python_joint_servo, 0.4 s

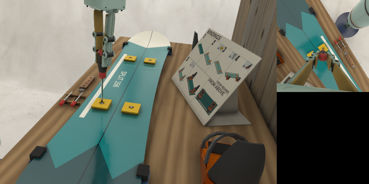R joints 90 18 115 -2 48 135, 26 -619 189, -2 1 -100, 69 73 -1, 31. Torso joints 20. Base. Camera -765 -834 483, 88 10 -46, 14 -99 7
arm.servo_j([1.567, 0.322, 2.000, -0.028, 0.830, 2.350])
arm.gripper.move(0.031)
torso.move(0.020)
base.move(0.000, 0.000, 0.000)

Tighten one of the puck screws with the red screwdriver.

arm.servo_j([1.569, 0.326, 2.005, -0.030, 0.816, 2.660])
arm.gripper.move(0.023)
